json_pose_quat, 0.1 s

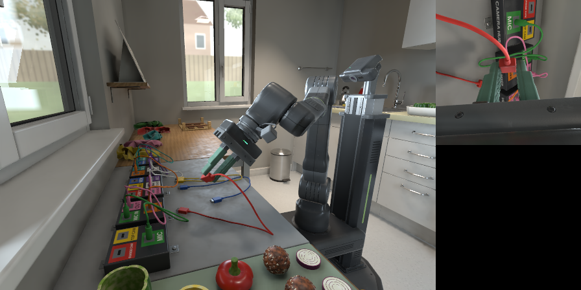R 599 260 915, 70 0 -71, 71 6 70, 19. Base. Camera 712 714 1103, -27 -93 -25, -96 28 -2
{"arm": {"position": [0.599, 0.260, 0.915], "rotation": [0.278, 0.633, 0.674, 0.260], "gripper": 0.019}, "base": [0.000, 0.000, 0.000]}

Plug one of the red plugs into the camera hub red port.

{"arm": {"position": [0.623, 0.283, 0.924], "rotation": [0.228, 0.736, 0.562, 0.300], "gripper": 0.000}}
